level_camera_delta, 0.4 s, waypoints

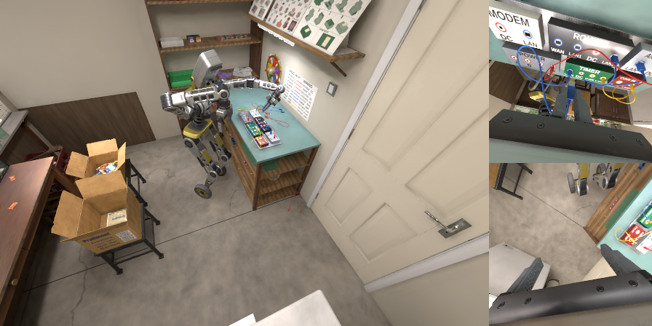R -101 690 952, 0 100 0, 39 0 92, 110. L 196 899 1487, -60 76 -24, 37 0 -93, 14. Base. Camera 1882, 2 73 68, 100 -2 0

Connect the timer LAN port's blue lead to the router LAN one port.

R500500500 L500507500500500500486 B500500500
